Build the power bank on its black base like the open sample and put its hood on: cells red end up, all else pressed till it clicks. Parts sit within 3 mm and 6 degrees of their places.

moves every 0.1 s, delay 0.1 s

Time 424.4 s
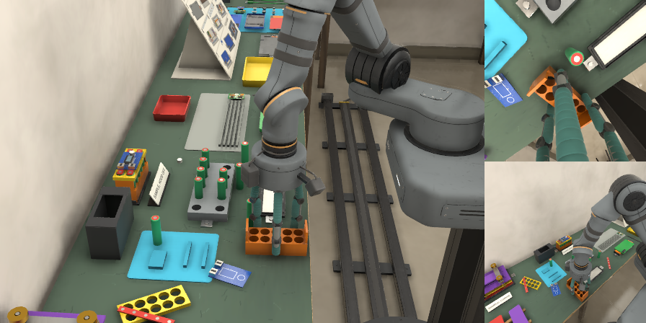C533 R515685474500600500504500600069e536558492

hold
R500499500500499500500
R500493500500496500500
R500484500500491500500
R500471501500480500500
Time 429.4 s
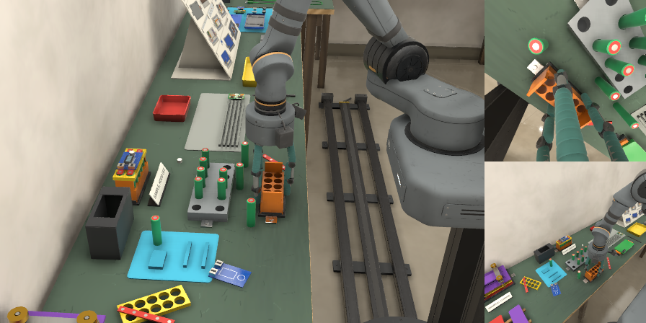C533 R513683512500600500400500508067e538557519

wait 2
R500508500
R500504500
R500501500
R500499500500500500510
hold
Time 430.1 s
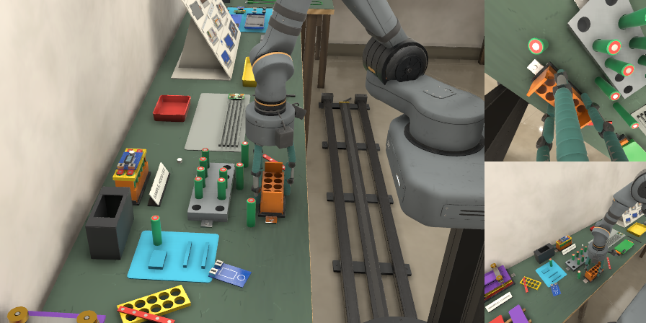C533 R513683512500600500400500508067e539557519

hold
R500499500
R500498500
R500492500
R499484501
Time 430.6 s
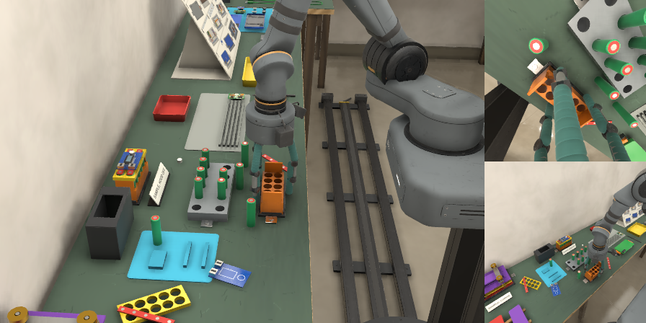C533 R513683512500600500400500508078e539556519

R495473504
R489465508500501500460
R479466515500501500460
R470472521500500499460
R469486521500500499460
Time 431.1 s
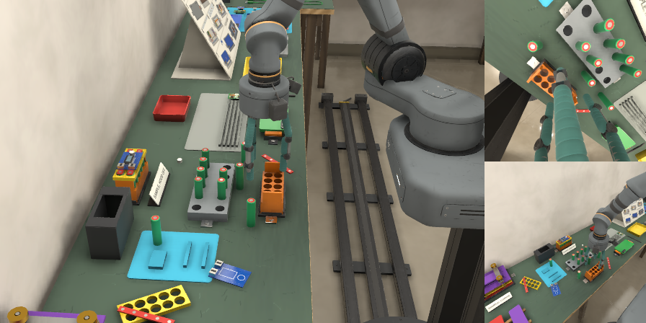C533 R508668515499600500400499508073e547550524

R475499518500501500464
R486507511
R495510504
R499507500
hold
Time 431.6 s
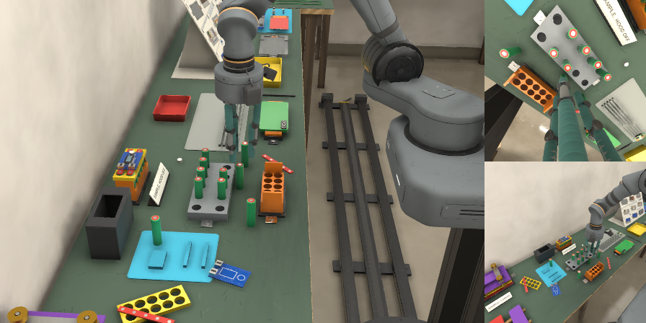C533 R497667523500600500400500509030e541553527

R500500500
hold
R500501500
R499505500500499500500
R499510501500499501500
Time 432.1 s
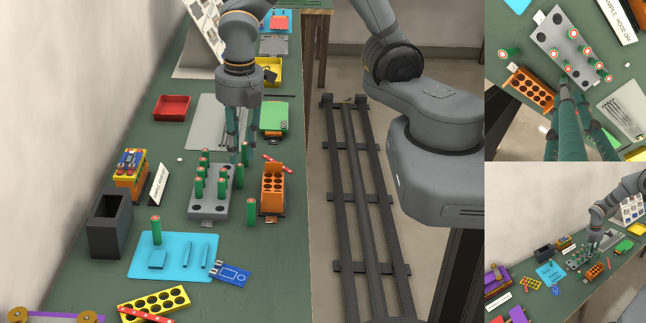C533 R497667523500600500400500509030e541553527

R500512501
R501511500
R500508500
R500506500500500500470
R500504500
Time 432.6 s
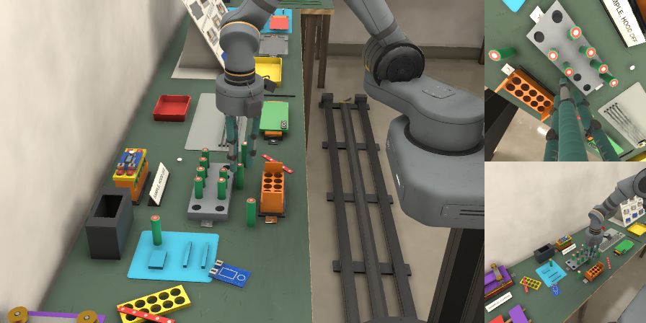C533 R497673523499600500400499508030e538555527

hold
hold
hold
hold
hold
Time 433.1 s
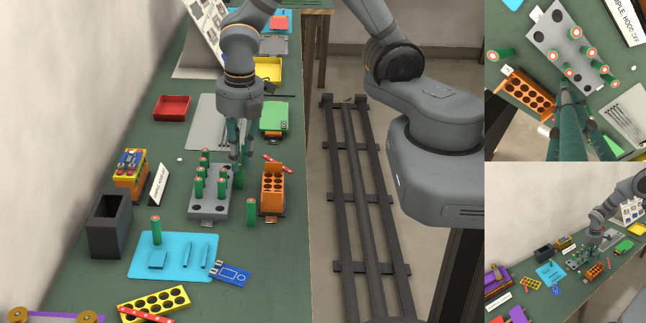C533 R497674523499600500400499508017e537556527

hold
R500499500
R501492499
R504484496
R515478484
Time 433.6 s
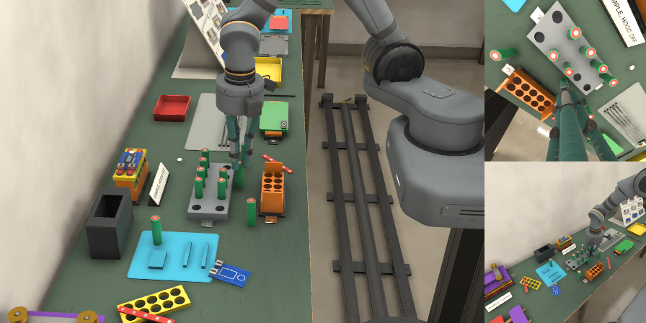C533 R498671523499600500400499508017e538555527

R526475472
R531474466
R532475466
R529479470
R525485474
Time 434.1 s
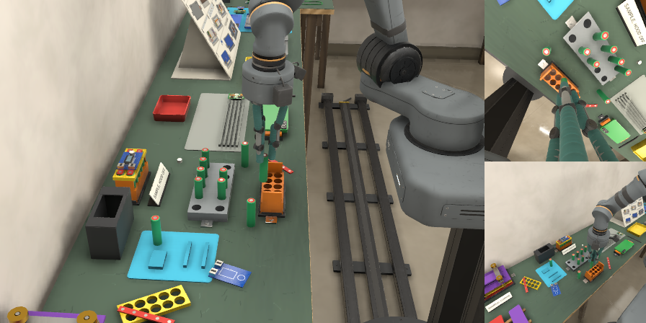C533 R513656506498600500400498508017e558546522

R516496483
R507506492
R502507498
hold
hold
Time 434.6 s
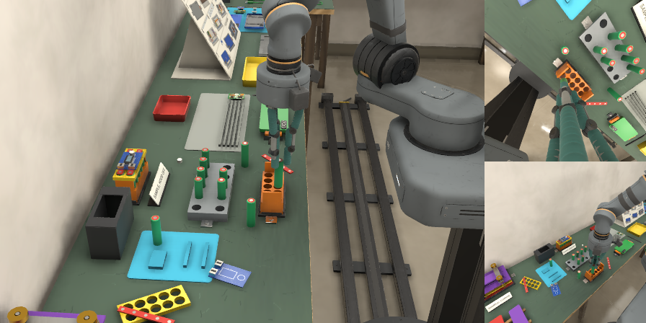C533 R518657501499600500400499508017e559545521

R499503499
R498508497
R499514498
R500518499
R500515500
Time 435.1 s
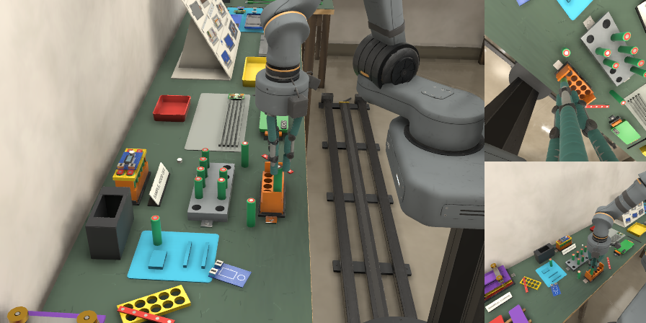C533 R517661500500600500400500508017e556546519

R500510500500500500500
R500507500
R500507500
R500510500
R500512500
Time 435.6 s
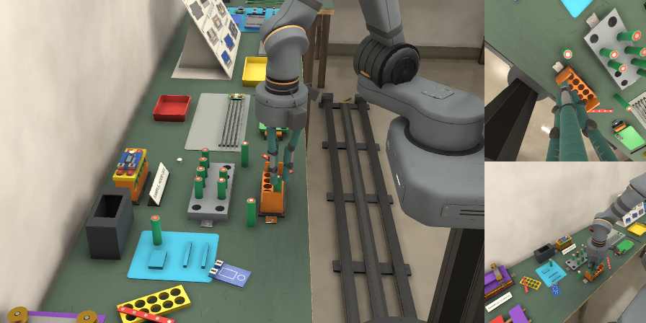C533 R517668500500600500400500508017e551548516

R500512500
R500509500
R500505500
hold
hold
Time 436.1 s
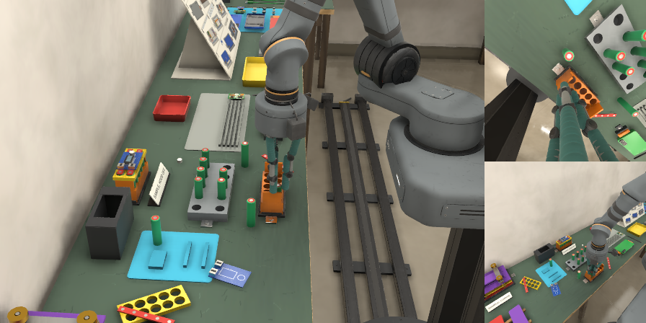C533 R517672500500600500400500508017e548549515

R500500500500500500510
R500500500500500500507
hold
hold
R500499500
R500492500
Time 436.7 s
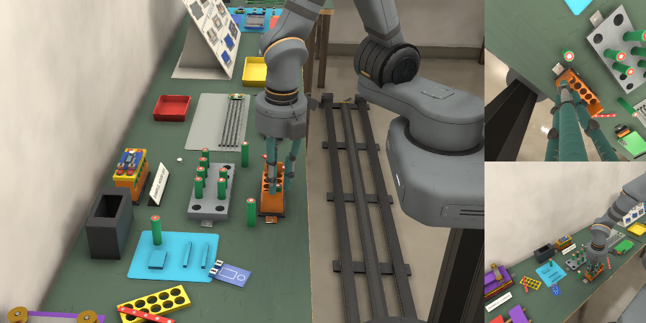C533 R517672500500600500400500508024e548549515

R498485498500500500506
R486483489
R473486479500500499500
R468493475
R471499477
